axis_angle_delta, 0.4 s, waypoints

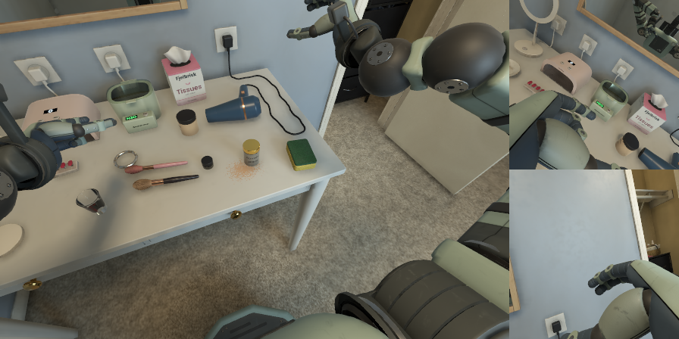R 532 -278 372, 83 47 -30, 56 -74 38, 60, tips 13 3 104, 20 74 105, 5 76 105, -9 34 55. L 493 112 283, 57 -75 -33, -69 -66 29, 45, tips 13 0 104, 13 -78 105, 5 -36 63, -9 -34 56. Camera 122 -28 541, 57 -22 -79, -36 -93 0

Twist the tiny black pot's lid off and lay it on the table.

right position: 1.4 1.4 -6.5; rotation: -0.69 0.01 0.72 31.5; gripper: 4.2; thumb: 0.0 1.5 -0.1; index: 0.0 -0.7 0.0; middle: 0.0 -0.7 -0.1; ring: 0.0 0.0 -0.1
left position: 4.6 -4.8 -7.6; rotation: 0.38 -0.20 -0.90 28.1; gripper: 3.3; thumb: 0.0 -1.0 0.0; index: 0.0 1.1 0.0; middle: 0.0 0.0 -0.1; ring: 0.0 0.0 -0.1
